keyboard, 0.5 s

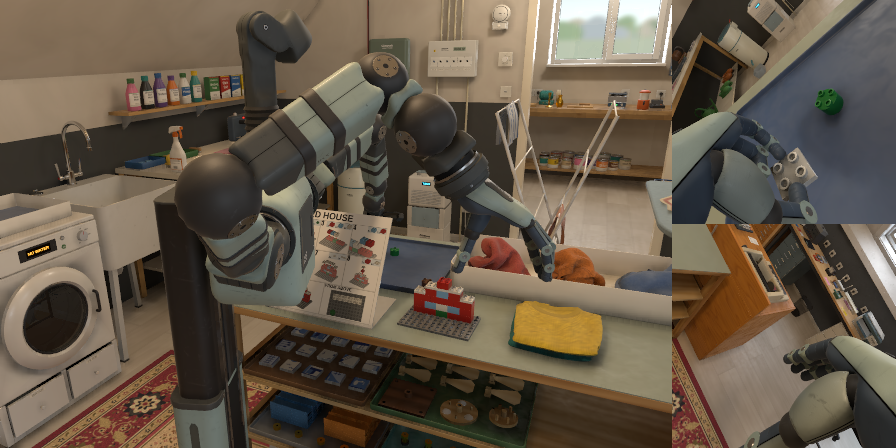R 196 259 601, 0 100 0, 99 0 -12, 81, tips 13 -10 103, 18 89 104, 3 90 105, -11 90 102. L 122 623 1669, -1 100 0, -5 0 -100, 16, tips 14 -19 91, 14 -58 92, 5 -37 54, -8 -36 48. Base. Camera 701, -1 31 95, 100 2 0

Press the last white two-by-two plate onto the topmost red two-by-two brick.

R> s1 L> d60 r43 s93 e4 x14
